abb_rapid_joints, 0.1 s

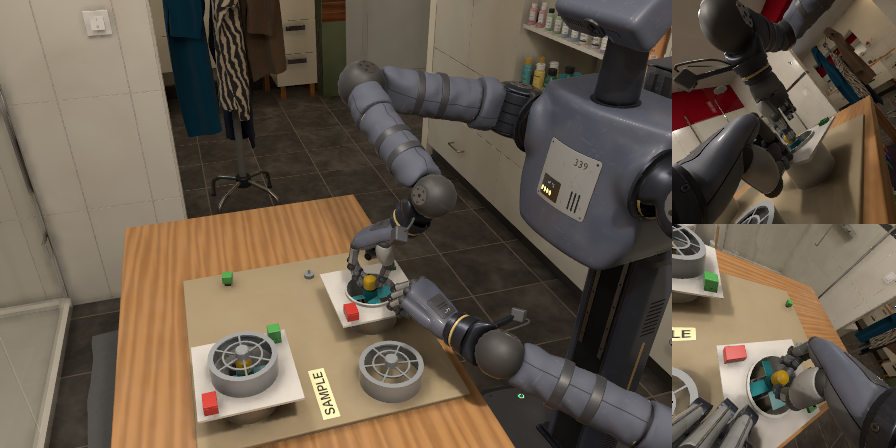R joints 104 18 -110 115 74 -101 145, 461 -84 101, 0 1 -100, 64 -76 -1, 16, tips 14 33 124, 24 64 125, 6 63 125, -10 42 56, -22 41 51. L joints 19 39 -42 117 97 -24 -54, 436 -15 85, 26 -73 -64, -22 60 -77, 0, tips 21 -44 80, 18 -43 123, 6 -44 74, -10 -40 66, -22 -39 60. Torso joints 646. Base. Camera 837 703 757, -31 -80 -52, -93 37 -2
T_ROB_R: MoveAbsJ [103.8,18.1,-109.7,115.1,74.5,-100.7,145.4], vmax, fine, tool0;
T_ROB_R: g_MoveTo 16.1;
T_ROB_R: Set_thumb [14.3,32.6,123.9];
T_ROB_R: Set_index [24.2,64.1,125.0];
T_ROB_R: Set_middle [5.9,63.3,124.9];
T_ROB_R: Set_ring [-10.2,42.0,56.2];
T_ROB_R: Set_little [-21.6,40.9,51.3];
T_ROB_L: MoveAbsJ [18.8,38.5,-41.9,117.4,97.5,-24.5,-53.8], vmax, fine, tool0;
T_ROB_L: g_MoveTo 0.0;
T_ROB_L: Set_thumb [21.0,-44.3,80.1];
T_ROB_L: Set_index [17.9,-43.5,122.9];
T_ROB_L: Set_middle [6.0,-43.8,74.3];
T_ROB_L: Set_ring [-9.9,-40.1,66.3];
T_ROB_L: Set_little [-22.3,-38.5,59.6];
Set_torso [646.4];
Set_base [0.0,0.0,0.0];

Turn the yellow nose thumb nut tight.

T_ROB_R: MoveAbsJ [105.7,12.5,-112.6,105.2,88.8,-103.1,161.5], vmax, fine, tool0;
T_ROB_R: g_MoveTo 1.5;
T_ROB_R: Set_thumb [17.6,52.2,117.1];
T_ROB_R: Set_index [22.6,53.9,122.1];
T_ROB_R: Set_middle [5.4,54.2,120.9];
T_ROB_R: Set_ring [-10.0,41.9,56.2];
T_ROB_R: Set_little [-21.2,40.9,51.2];
T_ROB_L: MoveAbsJ [18.9,38.5,-42.1,117.2,97.3,-24.6,-53.7], vmax, fine, tool0;
T_ROB_L: Set_thumb [21.0,-44.6,80.2];
T_ROB_L: Set_index [20.2,-34.1,118.1];
T_ROB_L: Set_middle [5.9,-43.4,74.8];
T_ROB_L: Set_ring [-10.2,-40.4,65.7];
T_ROB_L: Set_little [-22.3,-38.5,59.5];
Set_base [-0.1,0.0,0.0];
